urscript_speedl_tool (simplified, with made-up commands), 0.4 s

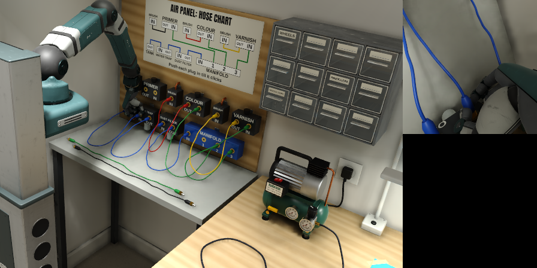R -200 820 1826, 64 77 2, -73 60 31, 1, tips 20 35 106, 19 57 108, 6 45 63. Camera 897, 4 43 90, 100 -10 0

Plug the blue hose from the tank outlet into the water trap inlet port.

speedl(in_tool([0.003, 0.002, 0.000, 0.00, 0.00, -0.01]), a=5)
rq_move(234)
set_thumb([0.001, -0.054, 0.023])
set_index([-0.009, 0.053, 0.024])
set_middle([0.000, 0.000, 0.000])
